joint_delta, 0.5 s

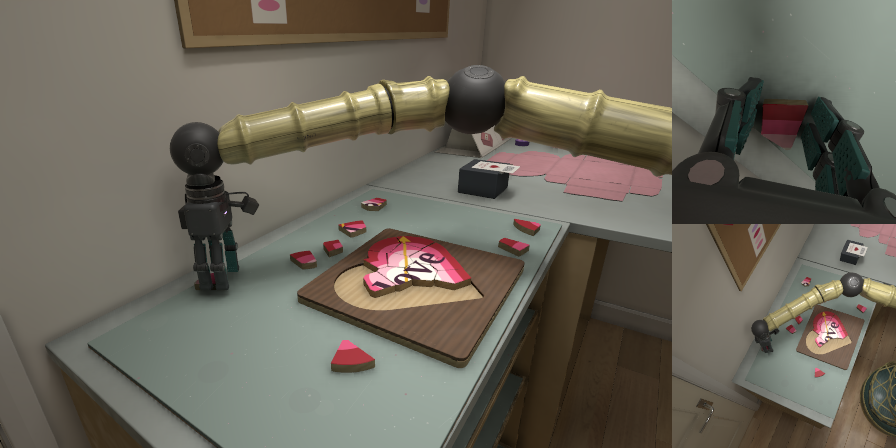R joints 102 5 70 53 111 83 -161, 947 85 37, 1 0 -100, -44 90 0, 53. Torso joints 520. Camera 409 546 417, 47 -78 -40, -86 -50 -4

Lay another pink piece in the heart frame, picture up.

R502500501499501502499478
